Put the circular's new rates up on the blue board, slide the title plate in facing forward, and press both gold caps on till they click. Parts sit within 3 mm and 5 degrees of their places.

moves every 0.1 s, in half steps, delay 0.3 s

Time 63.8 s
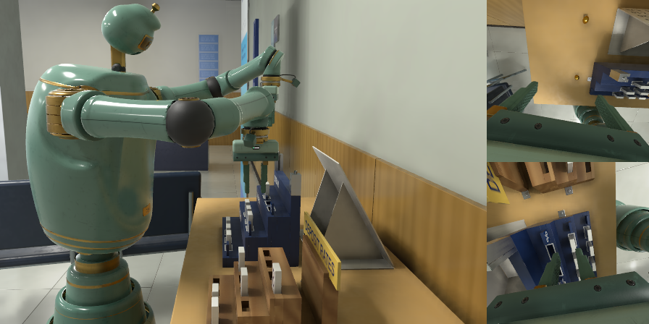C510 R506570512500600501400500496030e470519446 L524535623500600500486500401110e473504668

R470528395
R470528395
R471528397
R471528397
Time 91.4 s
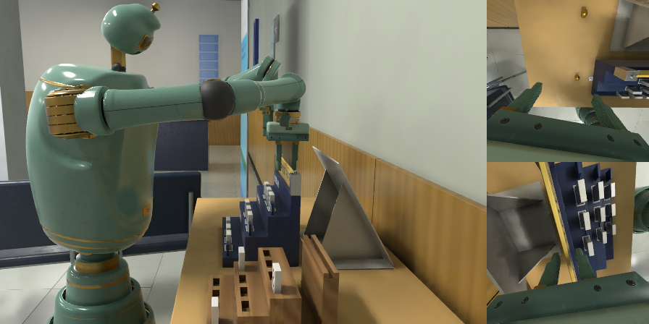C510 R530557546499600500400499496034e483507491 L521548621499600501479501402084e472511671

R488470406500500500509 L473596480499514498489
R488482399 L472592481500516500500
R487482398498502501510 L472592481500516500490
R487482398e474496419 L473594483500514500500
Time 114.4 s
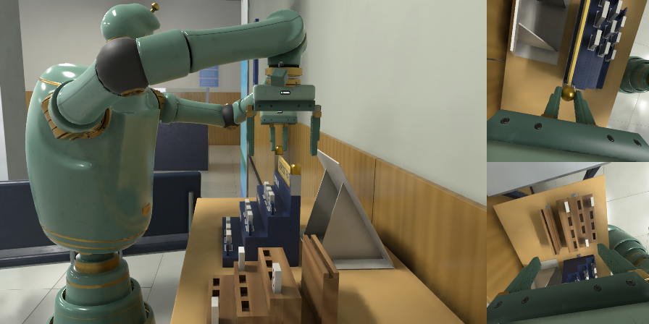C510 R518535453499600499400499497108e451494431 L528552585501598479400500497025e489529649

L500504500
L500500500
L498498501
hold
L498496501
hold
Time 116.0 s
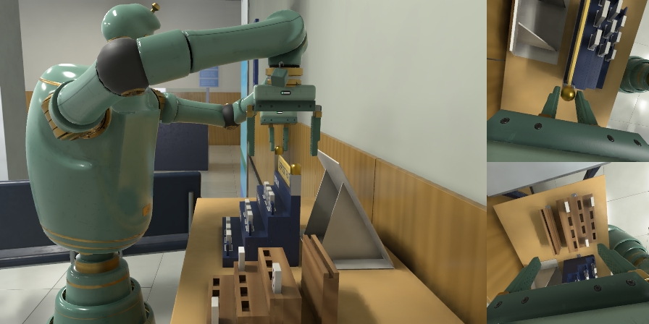C510 R518535453499600499400499497108e451494431 L528552585501598479400500497048e489529650

L499472498
L492446498500500500521
L477422499
L459416500500500500536
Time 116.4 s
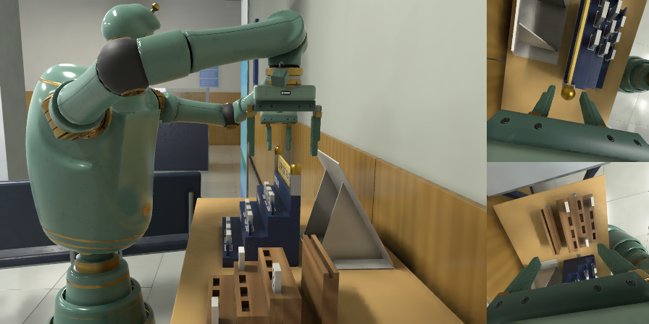C510 R518535453499600499400499497108e451494431 L529549585501598479400500497048e490527649

L446430497
L448452496500500500512
L464472497e489468513
L479488500
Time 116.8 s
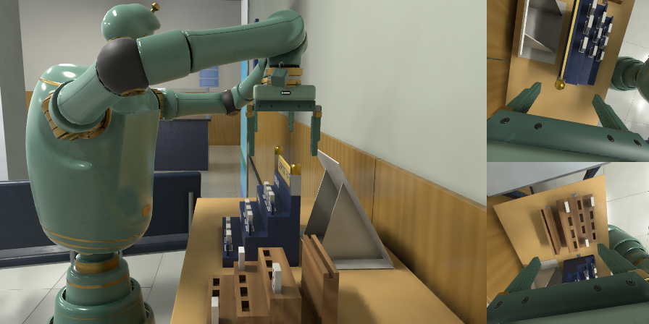C510 R518535453499600499400499497108e451494431 L521533585501598480400501496101e489513652

L491496500
hold
hold
hold
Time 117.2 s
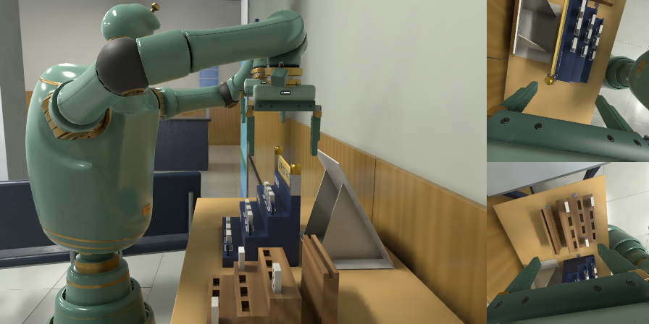C510 R518535453499600499400499497108e451494431 L516530585501598480400501496110e487509654

hold
hold
hold
hold
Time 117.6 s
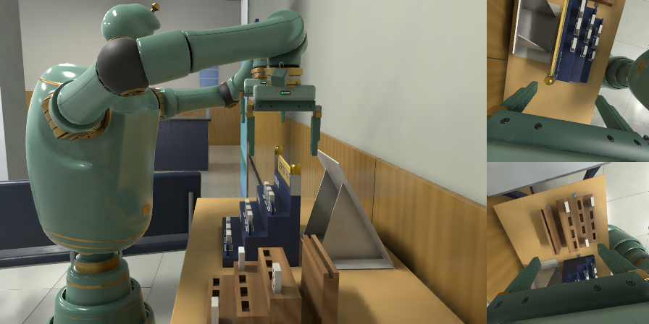C510 R518535453499600499400499497108e451494431 L516530584501598480400500496110e487509654

hold
hold
hold
hold
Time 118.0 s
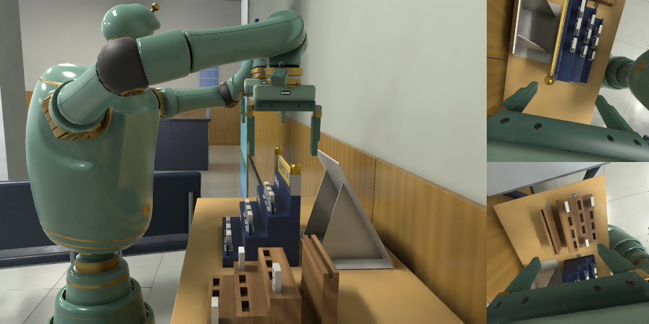C510 R518535453499600499400499497108e451494431 L516530584501598480400500496110e487509654

done
